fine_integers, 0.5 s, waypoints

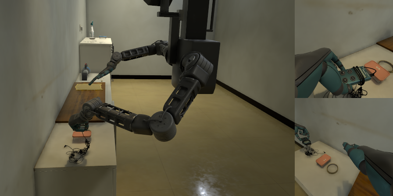R 452 -383 277, -13 42 -90, 96 29 0, 29, tips 55 104 74, 27 144 96, 4 154 102, -18 145 97. L 582 71 158, -14 -50 -85, -97 24 1, 25, tips 16 -20 124, 16 -75 126, 6 -45 62, -10 -43 55. Base. Camera 452 1412 715, -15 -95 -28, -99 15 4
45227,-38295,27744,-16369,-22171,-3782,2945,5530,10413,7415,2689,14361,9640,413,15355,10206,-1796,14459,9716,58227,7085,15840,16431,-20980,4459,2458,1618,-2027,12433,1570,-7487,12560,630,-4482,6211,-992,-4294,5522,0,0,0

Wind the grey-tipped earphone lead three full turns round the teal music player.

45220,-38289,27728,-16370,-22173,-3788,2913,5529,10419,7408,2682,14317,9726,439,15336,10189,-1790,14461,9712,63080,7523,15878,16619,-19957,5205,967,1866,-4746,11660,1822,-4797,11801,628,-4483,6204,-987,-4209,5585,0,12,0
